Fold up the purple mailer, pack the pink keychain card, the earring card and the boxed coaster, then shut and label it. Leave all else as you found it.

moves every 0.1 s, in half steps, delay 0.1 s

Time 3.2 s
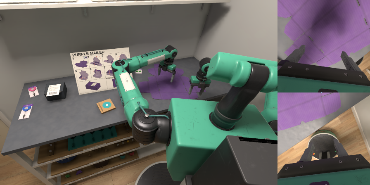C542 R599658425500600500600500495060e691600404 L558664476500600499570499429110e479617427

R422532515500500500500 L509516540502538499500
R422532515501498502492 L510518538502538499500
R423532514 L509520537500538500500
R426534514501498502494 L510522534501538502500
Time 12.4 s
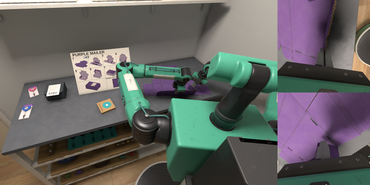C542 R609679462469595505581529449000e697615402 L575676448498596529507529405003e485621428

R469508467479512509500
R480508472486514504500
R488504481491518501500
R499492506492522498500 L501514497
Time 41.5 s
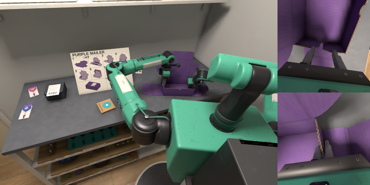C542 R614684476498586551600500505008e692612405 L553669466500600501503501400053e472619424

hold
hold
R501554497
R501544497
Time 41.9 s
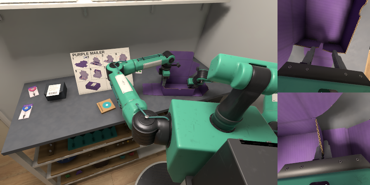C542 R614684476497586551600500506003e693612405 L553669466500600501503501400052e472619424

R502530499
R502522499
R502514499
R502512499
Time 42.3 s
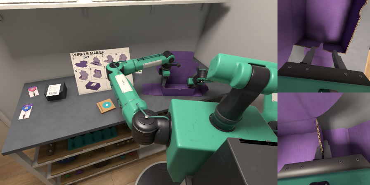C542 R613684476496586551600501507002e693612405 L553669466500600500503500400053e472619424

R502510499
hold
R503512498499502498510
R503518498499502498507
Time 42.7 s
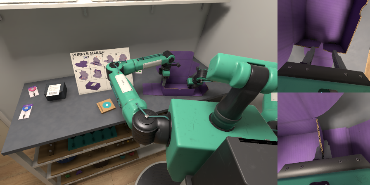C542 R613684476497586550600500506002e692612405 L553669466500600501502501400053e472619424

R503526498
R504532500
R504538500
hold
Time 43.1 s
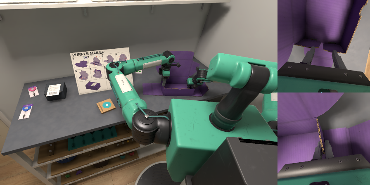C542 R613684476497586551600500506009e692612405 L553669466500600501502501400053e472619424

R506538498
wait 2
L501514502
L501522502
R504530500 L501526502
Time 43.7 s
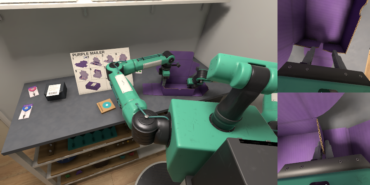C542 R613684476497586551600500505009e692612406 L553669466500600501502501400052e472619424

R504518500497502499521 L501532502
R504504500 L501534502
R507486500 L500536500
R506450494494502499500
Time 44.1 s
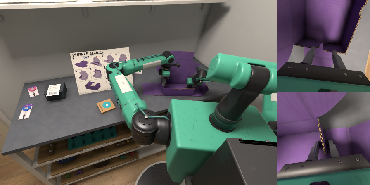C542 R613684476498587550600500505030e692612405 L553670466500600500502500400051e472619424

R502414484490502499510e505446490 L500536500500500500497
R509402477484504501500 L501536497
R522408474481506503504 L501534497
R547434481479504511500
